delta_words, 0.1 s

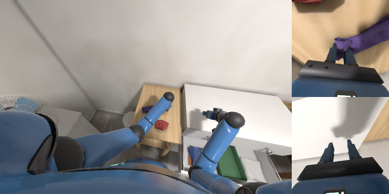R 430 597 324, 12 81 57, -98 0 21, 44. L 147 740 444, -4 99 15, -78 -12 62, 26. Base. Head 11 52. Camera 1054, 0 78 62, 100 0 0

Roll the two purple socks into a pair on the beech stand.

R away 1 L left 3 down 3 away 2 ccw 1 tipleft 1 close 4 B500500500
